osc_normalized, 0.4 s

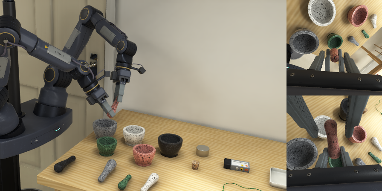R 481 44 156, 55 25 -80, 75 -58 33, 30. L 488 85 209, 11 -42 -90, 68 -63 38, 49. Camera 1241 -1147 747, -43 84 -34, 88 48 6

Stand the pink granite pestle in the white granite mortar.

[0.000, 0.000, 0.000, 0.000, 0.000, 0.000, 0.99, 0.000, 0.002, 0.000, 0.000, 0.000, 0.000, 0.84]
